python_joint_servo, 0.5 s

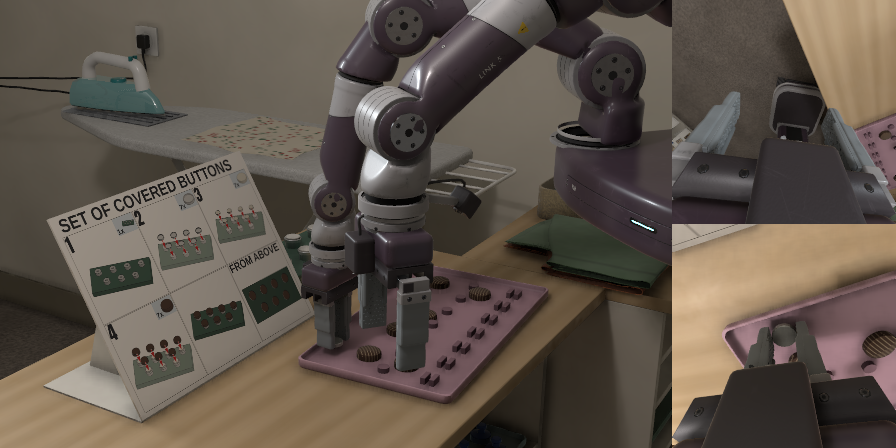R joints 15 55 29 82 -1 14 42, 435 -287 811, -1 0 -100, -82 -57 1, 28. L joints 0 32 29 68 0 52 0, 536 191 1039, 0 0 -100, 0 -100 0, 94. Torso joints 797. Base. Camera 910 1104 1503, -31 -89 -33, -95 33 0
right.servo_j([0.254, 0.967, 0.510, 1.434, -0.019, 0.239, 0.732])
right.gripper.move(0.028)
left.servo_j([0.006, 0.552, 0.505, 1.179, 0.000, 0.906, -0.006])
left.gripper.move(0.094)
torso.move(0.797)
base.move(0.000, 0.000, 0.000)

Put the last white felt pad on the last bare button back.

right.servo_j([0.419, 0.713, 0.555, 1.664, -0.022, 0.215, 0.571])
right.gripper.move(0.025)
